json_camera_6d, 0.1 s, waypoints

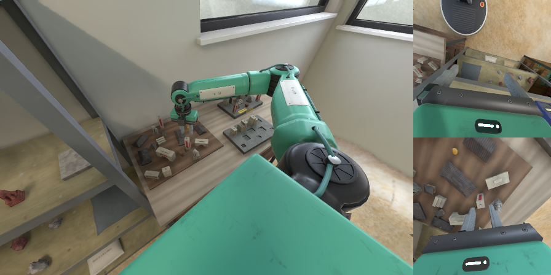R -97 -30 678, 0 66 75, 98 16 -15, 32. L -383 221 148, 0 67 74, -75 49 -44, 110. Base. Head -41 48. Camera 1480, 0 -67 -75
{"right": {"position": [-0.097, -0.030, 0.678], "rotation": [0.221, -0.731, 0.645, 0.975, 0.164, -0.148], "gripper": 0.032}, "left": {"position": [-0.383, 0.221, 0.148], "rotation": [0.659, 0.559, -0.503, -0.752, 0.490, -0.441], "gripper": 0.110}, "base": [0.000, 0.000, 0.000], "head": [-0.718, 0.840]}

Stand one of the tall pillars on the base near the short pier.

{"right": {"position": [-0.103, -0.013, 0.692], "rotation": [0.218, -0.731, 0.647, 0.976, 0.165, -0.142], "gripper": 0.032}, "left": {"position": [-0.382, 0.220, 0.148], "rotation": [0.659, 0.561, -0.500, -0.752, 0.490, -0.441], "gripper": 0.110}, "base": [0.000, 0.000, 0.001], "head": [-0.715, 0.840]}
